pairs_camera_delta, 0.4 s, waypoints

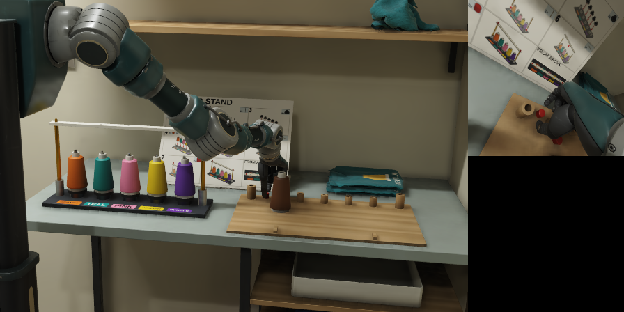R 97 101 1834, -4 96 26, 28 -24 93, 22, tips 15 21 125, 15 73 125, 6 43 75, -10 40 66, -21 39 60. Base. Camera 602, 2 -97 -26

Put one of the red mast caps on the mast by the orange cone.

position x=+0 y=+7 z=+3 rotation rx=+0.1 ry=+0.1 rz=+0.0 grip=-10 thumb thumb_x=+0 thumb_y=+7 thumb_z=+0 index index_x=+0 index_y=-8 index_z=+0 middle middle_x=+1 middle_y=+0 middle_z=+0 ring ring_x=+0 ring_y=+0 ring_z=+0 little little_x=+0 little_y=+0 little_z=+0
